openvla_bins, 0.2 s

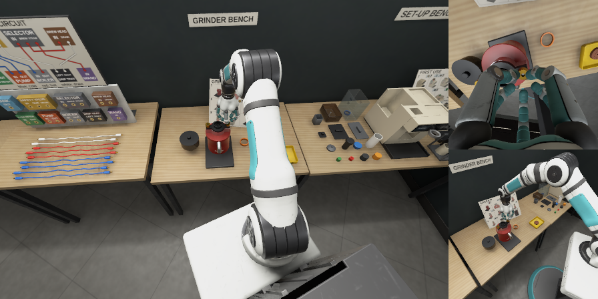R 19 -167 1033, 0 58 82, 42 74 -52, 30, tips 0 -23 147, 21 -8 146, 15 18 146, -13 19 146, -23 -6 147. Base. Camera 1007, 0 -58 -82

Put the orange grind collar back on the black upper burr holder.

128 128 128 128 128 128 52 128 128 128 128 128 128 128 128 128 128 128 128 128 128 128 128 128 128
